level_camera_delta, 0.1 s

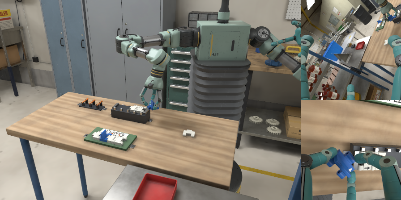R -8 564 1129, -23 96 -15, -69 -5 72, 44, tips 0 -38 147, 14 8 141, -30 19 147. L 630 250 1143, -87 12 -47, -40 37 84, 142, tips 0 82 147, 71 -41 147, -71 -41 147. Base. Camera 1571, 0 43 90, 100 1 0

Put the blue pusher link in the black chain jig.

R430497538506541503485t500514496i500500500m513481494 L500500500 B500500500
